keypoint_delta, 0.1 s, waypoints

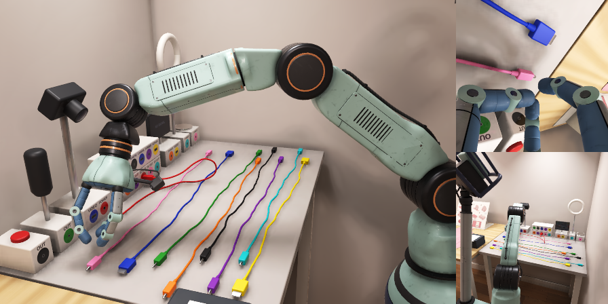R -245 395 631, -16 84 -52, -26 -54 -80, 11, tips 0 -6 132, 15 8 147, -15 9 147. Base. Camera 446, -1 35 94, 100 2 0

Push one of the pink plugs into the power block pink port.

R500515500499498496501502504t500499500i500500500m500500500 B501500500
